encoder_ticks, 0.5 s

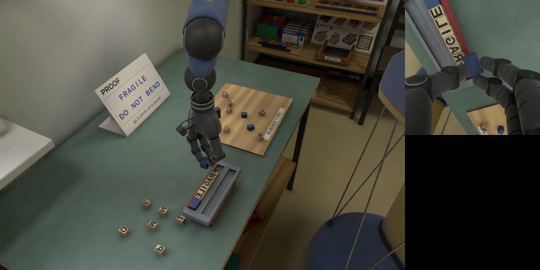R joints 106 26 -117 109 -65 10 -126, 704 -67 121, -3 4 -100, 46 -89 -5, 10, tips 0 -17 176, 15 19 178, -15 11 175. Torso joints 667. Camera 783 595 797, -7 -75 -66, -99 14 -4
3255,2346,721,3285,1304,2156,610,10,0,-17,176,15,19,178,-15,11,175,667

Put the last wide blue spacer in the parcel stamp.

3248,2372,713,3345,1313,2136,640,0,0,-9,172,15,5,173,-15,11,175,666
